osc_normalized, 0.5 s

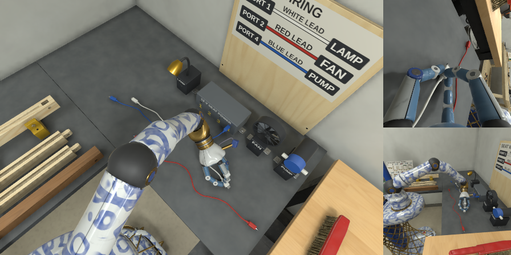R 581 -37 25, -12 -81 -58, -90 -16 41, 6, tips 0 -14 145, 2 1 139, -13 10 145. Base. Camera 340 -65 826, 34 29 -90, 71 -70 4

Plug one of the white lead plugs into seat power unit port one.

[0.059, 0.212, 0.313, -0.029, -0.024, 0.406, 0.93, 0.000, 0.008, -0.007, 0.014, 0.005, 0.015, -0.002, -0.009, -0.006, 0.000, 0.000, 0.000]
